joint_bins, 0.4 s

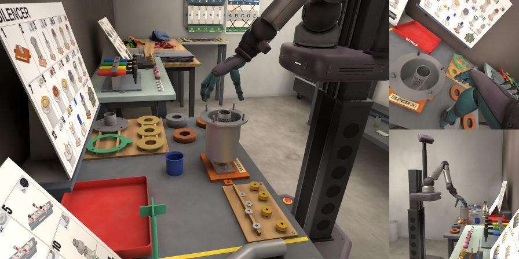R joints -72 53 -58 142 -33 -36 76, 388 80 193, 0 0 -100, 100 -3 0, 96, tips 15 -12 123, 21 104 125, 4 106 126, -13 107 121, -27 102 104. Torso joints 780. Base. Camera 601 894 469, -14 -90 -42, -99 14 2

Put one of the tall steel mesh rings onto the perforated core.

178 203 158 119 168 55 107 255 128 128 128 128 128 128 128 128 128 128 128 128 128 128 128 128 128 128 128
